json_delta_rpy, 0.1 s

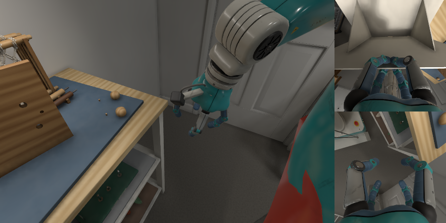R 282 -308 95, 28 2 -96, 50 -86 12, 66, tips 0 -40 123, 39 0 123, 0 39 123, -40 0 123. L 302 503 339, -3 -4 -100, 98 21 -4, 2, tips 0 9 121, 8 0 122, 0 -7 122, -7 0 122. Base. Head -46 42. Camera 134 -61 370, 52 -53 -67, -72 -70 0

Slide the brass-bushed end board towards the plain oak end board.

{"left": {"grip": 0.00, "ring": {"ring_x": 1.0, "ring_y": 1.0, "ring_z": -1.0}}, "base": {"forward": 2.4, "left": 1.4, "turn_left": -2.2}}
